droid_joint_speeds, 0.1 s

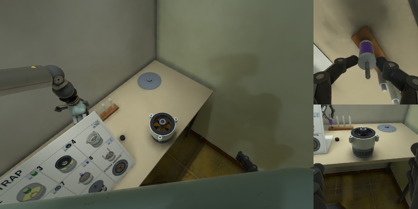R joints -65 -4 53 129 -72 33 86, 180 -277 227, 80 55 -23, 58 -81 10, 126, tips 0 -75 145, 23 74 147, 0 74 147, -23 74 147. L joints 91 44 -123 85 -58 4 -42, 547 332 104, -1 0 -100, 99 10 -1, 26, tips 0 25 145, 23 -102 130, 0 -19 146, -23 -102 130. Torso joints 896. Base. Camera 124 -7 775, 57 -7 -82, -11 -99 0

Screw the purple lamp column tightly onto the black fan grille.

[0.00, 0.00, 0.00, 0.00, 0.00, 0.00, 0.00, 0.00, 0.000, 0.000, 0.000, 0.000, 0.000, 0.000, 0.000, 0.000, 0.000, 0.000, 0.000, 0.000, 0.12, 0.03, 0.03, 0.10, -0.14, -0.01, 0.05, 0.93, 0.000, -0.018, -0.003, 0.000, 0.010, 0.005, 0.000, 0.018, -0.004, 0.000, 0.000, 0.000, 0.000, 0.000, 0.000, 0.00]
